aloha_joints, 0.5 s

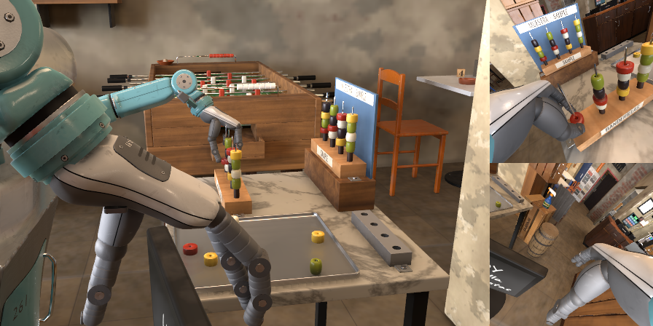R joints 162 79 -89 116 100 -104 39, 431 -369 231, 0 0 -100, 100 0 0, 96, tips 15 -12 123, 21 106 124, 4 106 125. L joints 89 92 -55 85 113 -70 -2, 521 515 70, -1 -37 -93, -100 2 0, 14, tips 16 -25 124, 15 -63 125, 7 -44 63. Torso joints 119. Base. Camera 456 -692 447, 9 95 -31, 100 -9 -1
[1.547, 1.601, -0.960, 1.479, 1.974, -1.215, -0.031, 0.15, 0.016, -0.025, 0.124, 0.015, -0.063, 0.125, 0.007, -0.044, 0.063, 2.828, 1.377, -1.557, 2.031, 1.753, -1.807, 0.676, 1.00, 0.015, -0.012, 0.123, 0.021, 0.106, 0.124, 0.004, 0.106, 0.125, 0.119, 0.000, 0.000, 0.000]

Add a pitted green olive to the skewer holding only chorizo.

[1.580, 1.531, -0.915, 1.341, 1.935, -1.312, -0.083, 0.27, 0.016, -0.019, 0.124, 0.015, -0.075, 0.125, 0.006, -0.043, 0.071, 2.827, 1.376, -1.558, 2.030, 1.752, -1.806, 0.675, 1.00, 0.015, -0.012, 0.123, 0.021, 0.106, 0.124, 0.004, 0.106, 0.125, 0.119, 0.000, 0.000, 0.000]
